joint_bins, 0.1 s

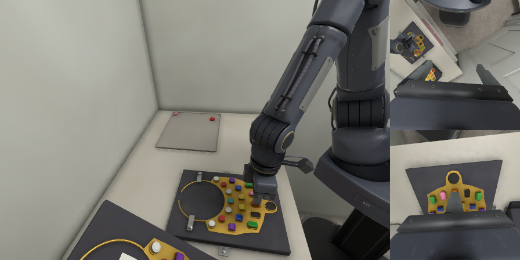R joints -14 28 -29 116 -11 35 46, 395 -277 52, 0 0 -100, 76 65 0, 0. L joints -42 24 5 55 -17 115 42, 376 31 467, 0 0 -100, 0 100 0, 110. Torso joints 507. Base. Camera 722 -117 518, -50 -65 -57, -77 64 -5

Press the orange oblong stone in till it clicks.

129 129 128 128 128 127 128 0 128 128 128 128 128 128 128 255 128 128 128 128
